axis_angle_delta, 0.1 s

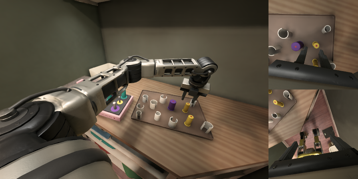R 317 -126 270, 0 0 -100, 0 -100 0, 110. L 590 114 111, 24 6 -97, 23 -97 -1, 39. Base. Head 44 34. Camera 104 61 435, 60 58 -56, 70 -72 0

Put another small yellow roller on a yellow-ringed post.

right position: 0.0 0.0 0.0
left position: 0.8 -0.9 -1.1; rotation: -0.25 -0.97 0.06 0.3
base: 0.0 0.0 0.0
